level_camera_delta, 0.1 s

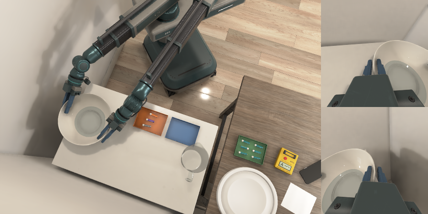R -460 1123 280, -41 47 -78, -76 30 58, 17. L -276 1125 141, -65 48 -58, -75 -28 60, 14. Camera 1203, 0 97 25, 100 0 0

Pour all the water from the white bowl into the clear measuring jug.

R500474501500500500483 L502474499500500500486
